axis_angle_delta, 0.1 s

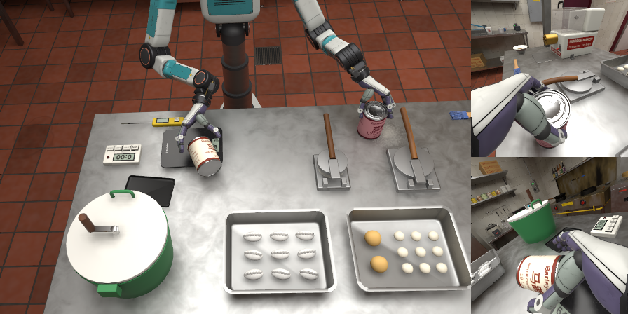R 569 -107 98, 79 37 -48, 43 -90 0, 93, tips 15 -19 117, 21 115 112, 4 116 116, -13 116 114, -28 111 92. L 473 493 97, 59 -5 -80, -9 -100 0, 80, tips 15 0 123, 21 -98 121, 4 -92 123, -13 -91 120, -28 -93 103. Camera 1419 69 1200, -58 -4 -81, 0 100 -5

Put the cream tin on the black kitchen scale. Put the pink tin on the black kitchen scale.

right position: 0.7 0.2 -1.9; thumb: 0.0 -0.1 0.0; index: 0.0 -0.1 0.1; middle: 0.0 -0.1 0.1; ring: 0.0 -0.4 0.2; little: 0.0 -0.1 0.1
left position: 0.0 0.0 0.0; rotation: -0.21 0.80 -0.56 0.1; gripper: 6.5; thumb: 0.2 -4.3 -0.7; index: -0.1 1.6 0.3; middle: 0.1 1.6 -0.1; ring: 0.0 0.1 0.0
